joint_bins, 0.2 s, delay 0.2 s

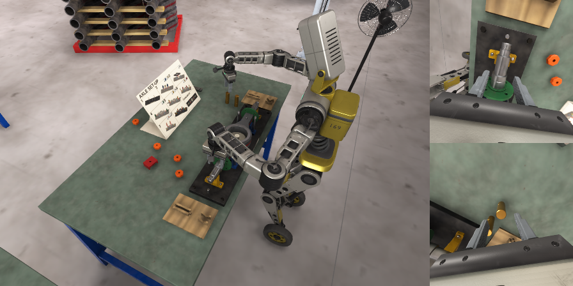R joints 83 24 -81 55 -98 91 -16, 585 -193 942, -1 1 -100, 72 -69 -1, 56. L joints 104 85 -102 110 -88 91 115, 363 415 980, 0 0 -100, 100 1 0, 52. Torso joints 425. Base. Camera 33 1084 1933, 30 -60 -74, -89 -46 1

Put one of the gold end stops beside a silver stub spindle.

127 128 128 127 128 127 128 129 128 128 128 128 128 128 128 120 128 128 128 128
